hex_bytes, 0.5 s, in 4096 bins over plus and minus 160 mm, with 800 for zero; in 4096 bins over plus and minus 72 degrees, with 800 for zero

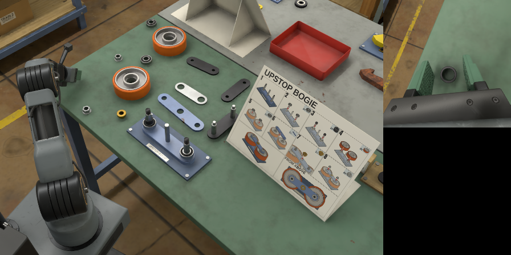R -468 1198 1245, 17 70 69, 97 0 -24, 52. Base. Camera 1229, 0 78 63, 100 0 0

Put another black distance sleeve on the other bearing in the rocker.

7E37FB81F800800800D4C800800800
